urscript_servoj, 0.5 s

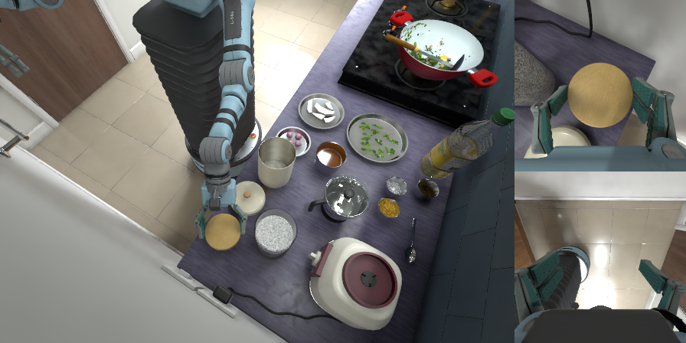R joints 68 21 46 9 -115 -16, 521 -387 156, 0 0 -100, 0 -100 0, 120. L joints 48 26 45 7 -57 -164, 607 499 49, 55 34 -77, 52 -85 0, 98. Torso joints 339. Camera 691 658 715, -39 -23 -89, -50 87 0
servoj([1.1855, 0.3749, 0.8026, 0.1523, -2.0089, -0.2847]) # right
rq_move(0) # right
servoj([0.8357, 0.4480, 0.7800, 0.1143, -0.9862, -2.8623]) # left
rq_move(47) # left
set_torso([0.339])

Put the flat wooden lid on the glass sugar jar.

servoj([1.1846, 0.3749, 0.8043, 0.1527, -2.0090, -0.2844]) # right
servoj([0.9198, 0.4730, 1.0823, 0.0507, -1.3907, -2.7665]) # left
rq_move(74) # left
